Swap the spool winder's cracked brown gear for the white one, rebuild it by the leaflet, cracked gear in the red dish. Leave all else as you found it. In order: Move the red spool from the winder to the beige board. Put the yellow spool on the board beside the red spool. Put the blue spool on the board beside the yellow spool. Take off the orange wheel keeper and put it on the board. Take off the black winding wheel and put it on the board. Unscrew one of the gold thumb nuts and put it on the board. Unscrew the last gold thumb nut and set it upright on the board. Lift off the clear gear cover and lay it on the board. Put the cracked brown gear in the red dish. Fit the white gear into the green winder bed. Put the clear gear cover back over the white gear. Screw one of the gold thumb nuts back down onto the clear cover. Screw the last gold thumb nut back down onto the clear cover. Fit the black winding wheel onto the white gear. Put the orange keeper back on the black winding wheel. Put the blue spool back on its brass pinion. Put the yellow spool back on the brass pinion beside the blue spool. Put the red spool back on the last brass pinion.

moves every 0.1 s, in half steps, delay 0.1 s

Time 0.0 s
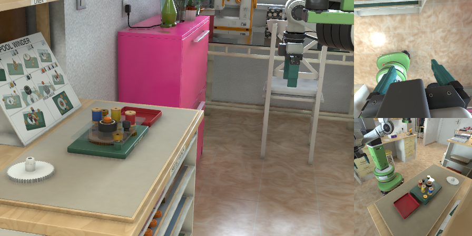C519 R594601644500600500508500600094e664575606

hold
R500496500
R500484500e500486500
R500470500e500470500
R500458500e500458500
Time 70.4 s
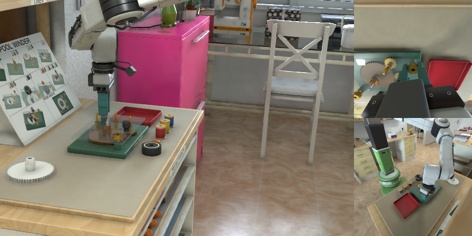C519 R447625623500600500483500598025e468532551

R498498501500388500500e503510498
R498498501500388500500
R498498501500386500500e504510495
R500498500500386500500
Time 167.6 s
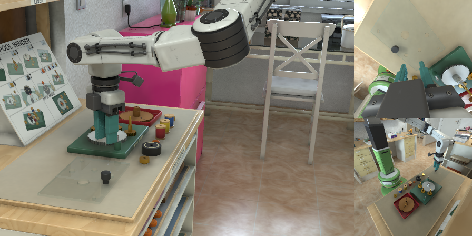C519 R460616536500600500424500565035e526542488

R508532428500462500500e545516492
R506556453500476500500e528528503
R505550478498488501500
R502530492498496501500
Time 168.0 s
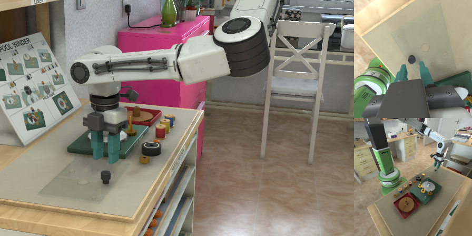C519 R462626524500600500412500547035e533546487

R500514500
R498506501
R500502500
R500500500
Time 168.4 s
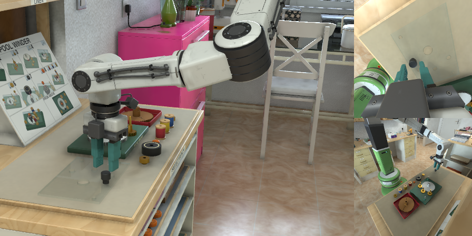C519 R462627524500600500412500547035e533547488

hold
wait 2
R501514502
R501530502
R500538500
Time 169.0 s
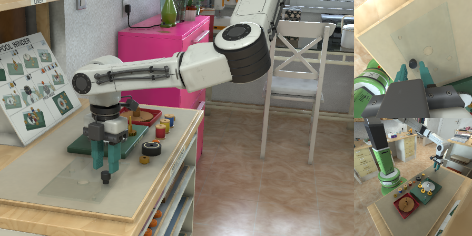C519 R462630525500600500412500548035e533549489

R502534499
R503524501
R500512500
hold
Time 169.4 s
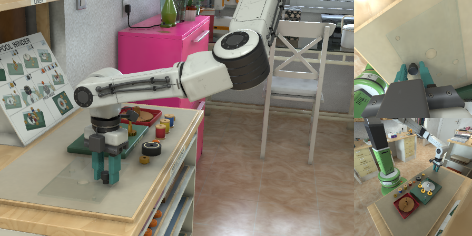C519 R462636524500600500412500548035e533552490

hold
R500498500500500500465
hold
hold
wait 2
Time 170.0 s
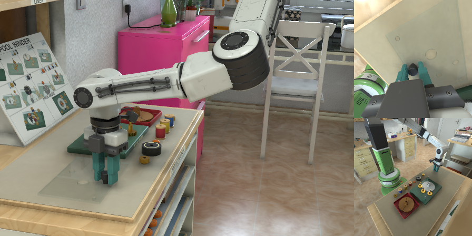C519 R462636524500600500412500548024e533552490

hold
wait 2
R500492500
R501480502
R501450509e499474487
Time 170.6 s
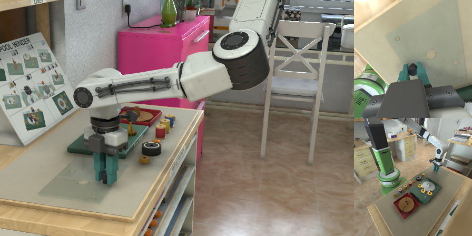C519 R462635524500600500412500548023e533551490

R501426521e494462483
R504418543e485466488
R506426565e476476496
R507446581
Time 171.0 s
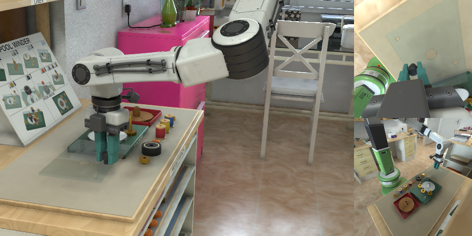C519 R462620531500600500412500547023e530544488

R508464593
R508478600
R509486602e444514531
R509492602e442514535
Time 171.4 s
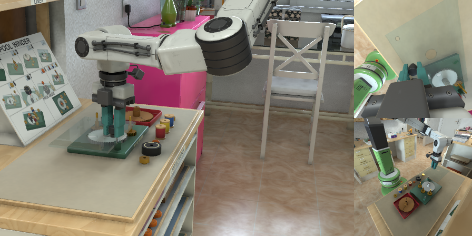C519 R464613554500600500412500547023e519546493

R509498602
R507500603
R508500600
R508502597e443522559
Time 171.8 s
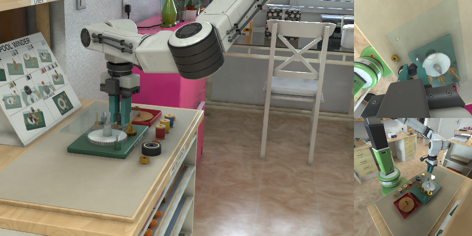C519 R466613576500600500412500547023e507552504

R508504590e449518557
R505504563
R503504534
R501502513
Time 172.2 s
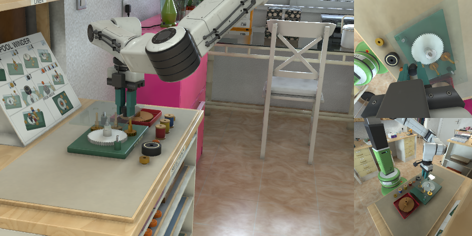C519 R467614589500600500412500547023e499555513

R500502504
hold
R500498500
hold
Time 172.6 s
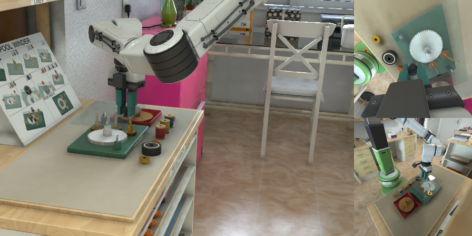C519 R467615590500600500412500548023e499555513

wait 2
R500512500
R500524500
R503528501
R501524502
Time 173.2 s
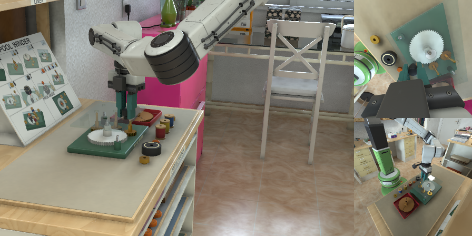C519 R467618590500600500412500547023e500557514

R500518500
R500512500
R500506500
hold
